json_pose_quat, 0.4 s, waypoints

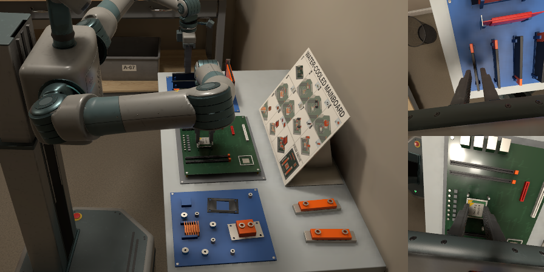R 474 2 892, 0 0 -100, 99 11 0, 34. L 403 425 923, 0 0 -100, 11 -99 0, 23. Base. Camera 444 -1229 1863, 2 79 -61, 100 0 4
{"right": {"position": [0.474, 0.002, 0.892], "rotation": [0.000, -0.668, -0.744, 0.001], "gripper": 0.034}, "left": {"position": [0.403, 0.425, 0.923], "rotation": [0.000, 0.999, 0.053, -0.002], "gripper": 0.023}, "base": [0.000, 0.000, 0.000]}

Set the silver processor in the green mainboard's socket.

{"right": {"position": [0.474, 0.003, 0.890], "gripper": 0.029}}
